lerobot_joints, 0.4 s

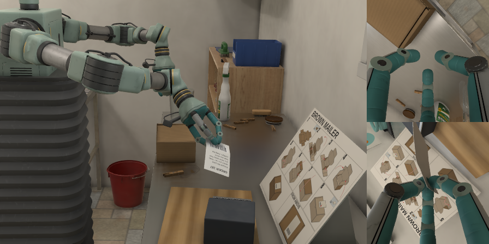R joints 80 45 -96 98 68 -116 19, 624 -397 1069, 51 -63 -59, 37 78 -51, 0, tips 0 -5 146, 7 5 147, -6 4 146. L joints 78 45 -77 109 115 -99 70, 499 172 1075, 10 -23 -97, -92 35 -18, 27, tips 0 20 146, 19 -11 147, -19 -11 147. Torso joints 501. Base. Camera 455 -1550 1487, 6 95 -30, 100 -6 2
{"right_j1.pos": 80.1, "right_j2.pos": 44.6, "right_j3.pos": -96.2, "right_j4.pos": 97.5, "right_j5.pos": 68.4, "right_j6.pos": -116.2, "right_j7.pos": 18.7, "right_grip.pos": 0, "right_thumb_x.pos": 0.0, "right_thumb_y.pos": -5.5, "right_thumb_z.pos": 146.5, "right_index_x.pos": 7.2, "right_index_y.pos": 4.7, "right_index_z.pos": 147.1, "right_middle_x.pos": -6.3, "right_middle_y.pos": 3.8, "right_middle_z.pos": 145.9, "left_j1.pos": 78.1, "left_j2.pos": 45.5, "left_j3.pos": -76.6, "left_j4.pos": 108.7, "left_j5.pos": 115.0, "left_j6.pos": -99.1, "left_j7.pos": 70.4, "left_grip.pos": 19, "left_thumb_x.pos": 0.0, "left_thumb_y.pos": 20.2, "left_thumb_z.pos": 146.4, "left_index_x.pos": 18.9, "left_index_y.pos": -10.8, "left_index_z.pos": 146.8, "left_middle_x.pos": -19.2, "left_middle_y.pos": -11.2, "left_middle_z.pos": 146.7, "t1.pos": 500.5, "forward.pos": 0.0, "left.pos": 0.0, "turn_left.pos": 0.0}

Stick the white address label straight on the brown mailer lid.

{"right_j1.pos": 81.7, "right_j2.pos": 50.2, "right_j3.pos": -88.8, "right_j4.pos": 106.4, "right_j5.pos": 78.1, "right_j6.pos": -95.6, "right_j7.pos": -10.9, "right_grip.pos": 0, "right_thumb_x.pos": 0.0, "right_thumb_y.pos": 5.2, "right_thumb_z.pos": 140.6, "right_index_x.pos": -7.7, "right_index_y.pos": -4.3, "right_index_z.pos": 137.1, "right_middle_x.pos": 6.5, "right_middle_y.pos": -3.2, "right_middle_z.pos": 138.0, "left_j1.pos": 76.3, "left_j2.pos": 41.4, "left_j3.pos": -74.9, "left_j4.pos": 101.0, "left_j5.pos": 118.5, "left_j6.pos": -99.9, "left_j7.pos": 56.6, "left_grip.pos": 0, "left_thumb_x.pos": 0.0, "left_thumb_y.pos": 12.8, "left_thumb_z.pos": 146.3, "left_index_x.pos": 11.5, "left_index_y.pos": -6.9, "left_index_z.pos": 145.7, "left_middle_x.pos": -11.4, "left_middle_y.pos": -6.3, "left_middle_z.pos": 145.5, "t1.pos": 500.5, "forward.pos": -0.1, "left.pos": 0.1, "turn_left.pos": 0.0}
